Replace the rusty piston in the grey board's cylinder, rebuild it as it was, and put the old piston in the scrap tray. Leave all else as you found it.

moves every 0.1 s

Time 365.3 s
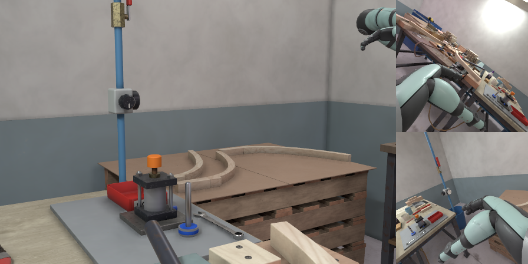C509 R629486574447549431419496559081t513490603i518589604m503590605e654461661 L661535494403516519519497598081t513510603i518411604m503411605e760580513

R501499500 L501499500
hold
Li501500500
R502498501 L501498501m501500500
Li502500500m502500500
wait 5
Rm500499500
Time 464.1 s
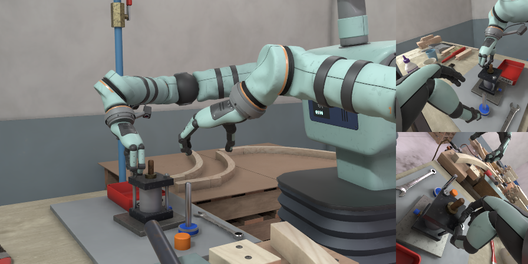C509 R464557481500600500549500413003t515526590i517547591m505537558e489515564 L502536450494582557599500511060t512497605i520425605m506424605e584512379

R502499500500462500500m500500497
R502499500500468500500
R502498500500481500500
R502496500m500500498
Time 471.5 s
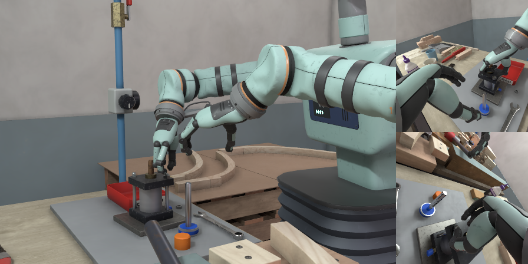C509 R482555478500600500469500405011t514523590i514556592m505537562e489514575 L503536449494582557599500511060t512497605i520425605m506424605e584512379

Re503517497
Re507539494
Re512550489
Re516552484
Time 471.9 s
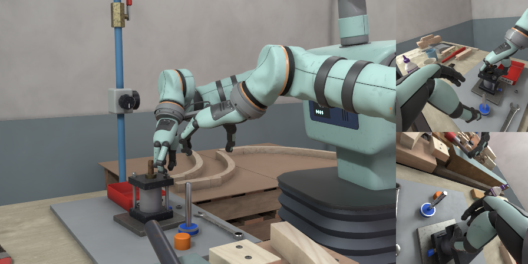C509 R482555478500600500469500405011t514523590i514556592m505537562e492528573 L503536450494582557599500511060t512497605i520425605m506424605e584512379

Re520550480
Re523547475
R501499501e527544469
Re531540464
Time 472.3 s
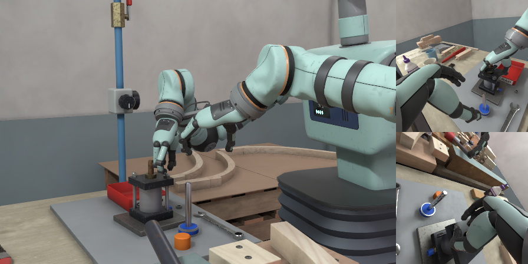C509 R482555479500600499469500405011t514523590i514556592m505537562e502548563 L503536449494582557599500511060t512497605i520425605m506424605e584512379

Re534534460
Re528522466
R501499501501500501500
R501499501
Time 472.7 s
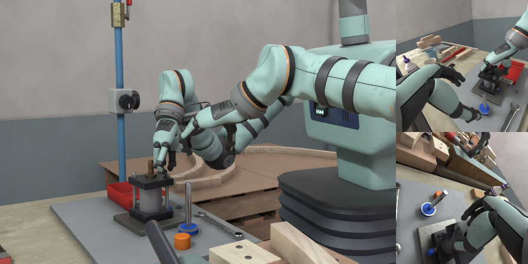C509 R482555479500600500469500405011t514523590i514556592m505537562e513559550 L503536449494582557599500511060t512497605i520425605m506424605e584512379

hold
R501498501
hold
R500503500500498500500
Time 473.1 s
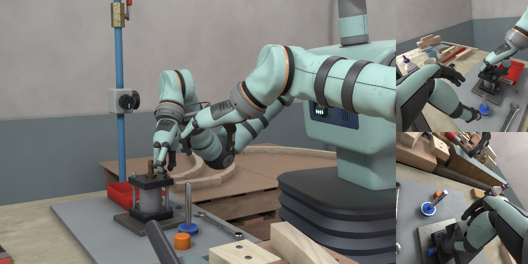C509 R482555478500600500470500405011t514523590i514556592m505537562e513558550 L503536449494582557599500511060t512497605i520425605m506424605e584512379

R498508499500496500500t500502500i500498500
R498506500t500505500i500495500
hold
Rt500499500i501495500
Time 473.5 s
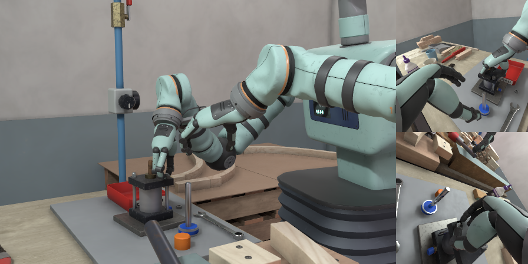C509 R481558478500600500473500404008t515524591i515553592m505537562e513559551 L503536450494582557599500511060t512497605i520425605m506424605e584512379

Rt500499500i501495500
Ri501495500
Ri501495500
Ri500495500
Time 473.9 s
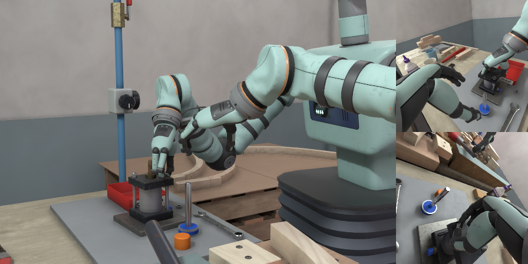C509 R481558478500600500473500404006t515523591i516547592m505537562e513559551 L503536449494582557599500511060t512497605i520425605m506424605e584512379

Ri500495500
Rt500503499i500499499
Rt500506498i501496497m500500498
Rt501510496i502493494m500500497
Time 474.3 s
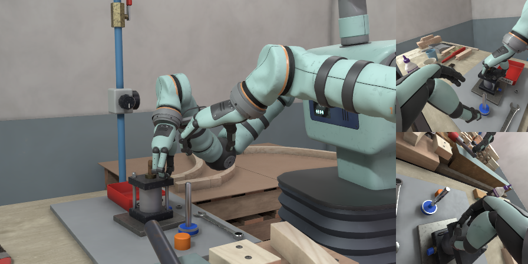C509 R481558478500600500473500404004t515524591i516546592m505537561e513559551 L503536450494582557599500511060t512497605i520425605m506424605e584512379

R501499501500498500500i502492495e496498503
R501499500500488500500m500500497e487490511
R501499500500477500500m500500497
R501499500499469500500
